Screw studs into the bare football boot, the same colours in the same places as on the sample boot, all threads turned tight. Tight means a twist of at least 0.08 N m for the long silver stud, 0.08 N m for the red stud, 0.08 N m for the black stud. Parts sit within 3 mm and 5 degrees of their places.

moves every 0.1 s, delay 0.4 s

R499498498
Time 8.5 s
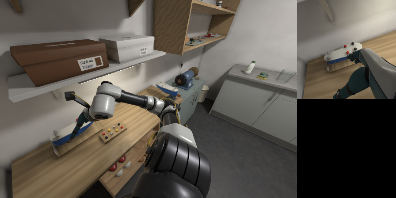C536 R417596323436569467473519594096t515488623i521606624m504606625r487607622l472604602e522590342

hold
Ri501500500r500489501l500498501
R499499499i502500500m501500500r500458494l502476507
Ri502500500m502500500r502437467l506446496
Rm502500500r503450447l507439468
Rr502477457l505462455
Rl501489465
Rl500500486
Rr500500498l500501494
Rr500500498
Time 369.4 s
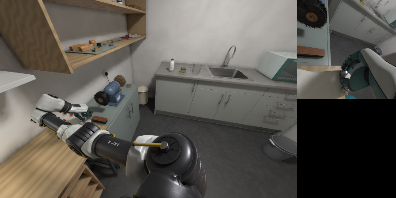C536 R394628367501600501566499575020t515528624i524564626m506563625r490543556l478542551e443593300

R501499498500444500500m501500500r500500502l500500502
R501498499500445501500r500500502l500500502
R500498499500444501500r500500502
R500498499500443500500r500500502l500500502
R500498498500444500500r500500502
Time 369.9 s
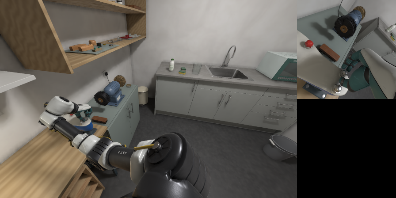C536 R394628367500600500496500600022t515528624i524565626m506565625r490541562l479539556e458612300

R501498498499444500500
R501497499499443501500r500499502l501500501
R501497499499444501500
R500497499499446501500
R500497499498449500500
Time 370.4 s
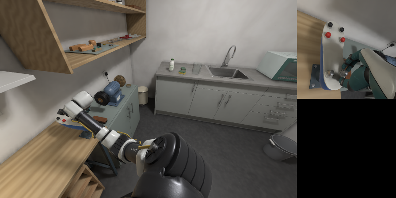C536 R394628367500600501414500552022t515528624i524565626m507565625r490541565l478539559e473615314

R500497499499459500500
R501497498499468500500
R501498498499474500500
R501497499500476500500
R501497498500481501500
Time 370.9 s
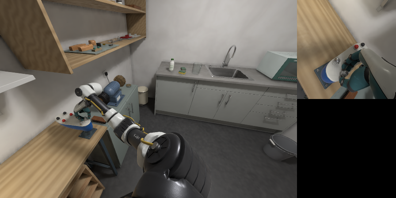C536 R394628367500600500408500461022t515528624i524565626m507565625r490540566l479539560e468599325

hold
hold
hold
hold
Rt500505500i500494500m500495500
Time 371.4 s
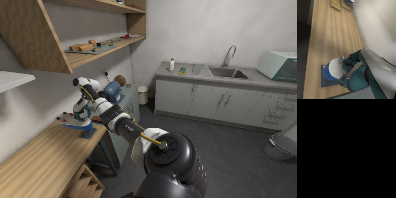C536 R394628367499600499431498427022t515528624i524565626m507565625r490540566l479539560e458583326

R501498498500502500500
R501498498500503500500i500494500m500495500
R502498498501506500500t500499500i500494500m500494500
R502498498501515500500t500499500i499498500
R502498498500524500500t500501500i499497499m500499500
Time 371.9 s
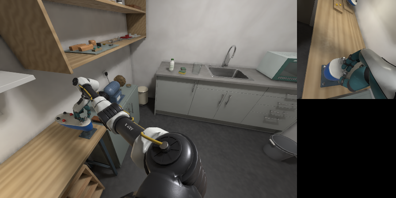C536 R394628367499600499431499428015t515531624i524561626m507562625r490540566l479539560e458584326

R502499499500528500500t501507498i499495498m499498498r500501499l500500499
R501499499500532500500t501513497i499493498m499495497r500500497l500500497
R501499498500541500500t502515495i498492497m499492496
R501498498500549500500t502514496i498492497r500500497l501500497
R501498498500554500500t503513496r500500497l501501497
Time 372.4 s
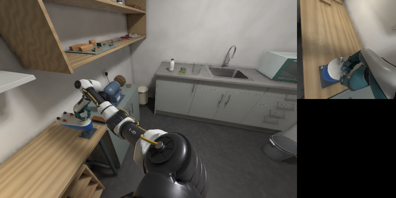C536 R394628367499600500413499451013t515531624i524558626m507559626r490540566l479539560e467597326

R500498499500555500500
R500498498501556500500m500491496r500500497l500500498
R500498498501557500500r500500497l500500498
R501498499500557499500
R501498499500557499500t504513496r499501498l500501498
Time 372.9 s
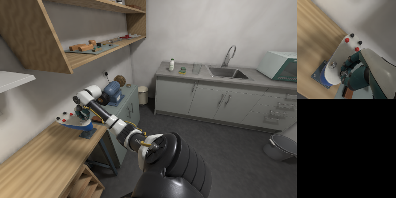C536 R394628367499600500405499533010t514533624i524557626m506559626r491540561l479540555e474613316

R501498499500557499500
R501498498501556499500
R501498498501555499500r500501499l500501499
R501498498500553499500
R501498498500544499500
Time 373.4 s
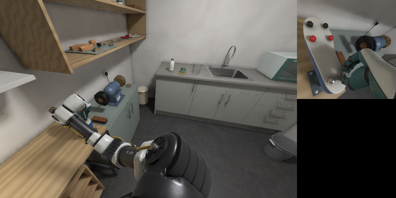C536 R394628368499600500476500597011t514533624i524557625m506559626r490540558l479541552e460614301

R501498498500535499500r500501499
R502498498500530500500
R502498498500527500500
R502497498500516500500
R502497498500506500500
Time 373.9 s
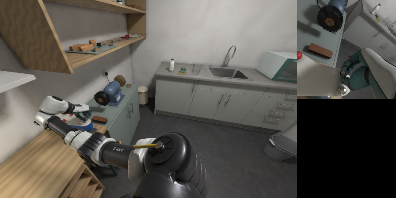C536 R394628367501600501556499583011t514533624i524557625m506560626r490541557l478541551e445596300

hold
hold
R501498498500498501500t502510497i498494498m500495497r500501499
R501498498500497500500t500503499i500498499m500499499r500501500
R502498498500496500500t500499500i500501500m500501500r500499500
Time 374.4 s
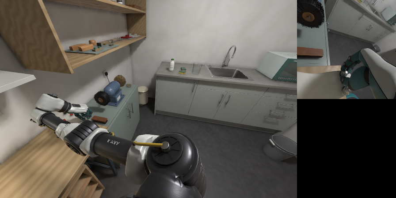C536 R395628367501600501575499566010t515533624i524557626m506558625r490542556l478541551e440585302

R501498498500494500500t500497500i500503500m500504500r500499500
R501498499500484500500t500495500i500506500m500507500r500499501
R501498499500474500500t500495500i500508499r500499502l501498503
R502499498500469500500t500499500i499505500m500503500r500499506l500498505
R501498499500462501500i499502500l500498504
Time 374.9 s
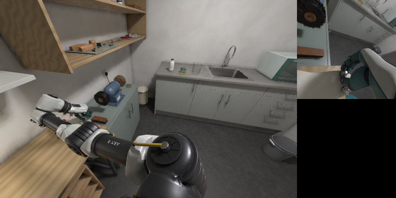C536 R394628367501600501571499570014t515531624i525559626m506560625r490542556l478541551e441588301

R501498499500453500500
R501498499500446500500i500499500r500500502l500500502
R501498498500444500500r500500502
R501498499500443500500
R500498499500444500500r500500502l501500502
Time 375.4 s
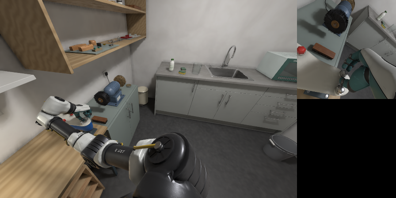C536 R394628368500600501518499598023t515528624i524566625m506565625r490540562l478539556e452607299

R500498499500444501500r500500502
R500498499499443501500
R500498499499444500500l500500501
R500497499499444500500
R501498498499444501500
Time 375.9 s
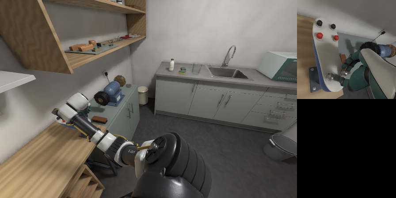C536 R394628367500600501427499569022t515528624i524565625m506565625r490540565l479539559e469616308

R501498499498445501500
R501497499498452501500
R500496499499464500500
R501497498500472500500
R501498498500476500500
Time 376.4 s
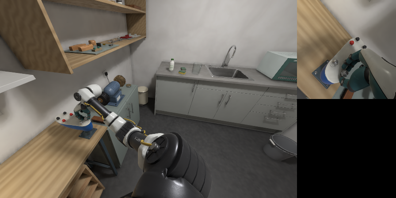C536 R394629367500600501403500477022t515528624i524565625m506565625r490540566l479539559e472605323

R501497498500477500500
R501497497500484500500
R501497497
hold
hold
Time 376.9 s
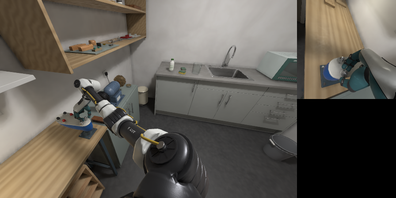C536 R394628367500600499427499431022t515528624i524565625m506565625r490540566l479539559e460587326

hold
hold
R501498498500501500500t500504500i500495500m500495500
R501498497500502500500
R501498497500503500500t500504500i500494500m500495500
